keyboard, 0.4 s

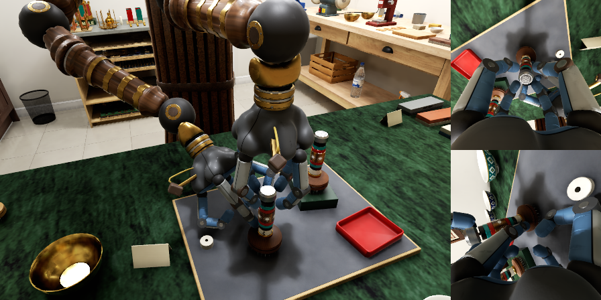R 44 462 429, 57 62 -54, 12 59 80, 15, tips 0 0 179, 35 0 132, 0 34 132, -34 0 132. L 68 362 405, 0 100 0, -76 0 -65, 45, tips 0 33 179, 32 0 178, 0 -32 178, -32 0 178. Base. Camera 527, -2 55 83, 100 3 0

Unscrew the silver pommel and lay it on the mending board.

L> a1 r1 e41
